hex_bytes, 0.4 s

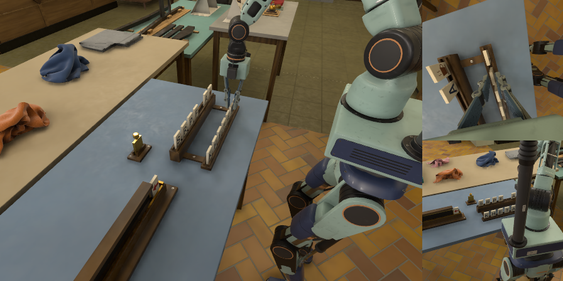R 93 537 832, -1 100 0, 95 1 -32, 18. Base. Camera 612, 2 66 75, 100 -2 0

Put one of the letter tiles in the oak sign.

7FF8048467FA7FC7FFFFF800800800
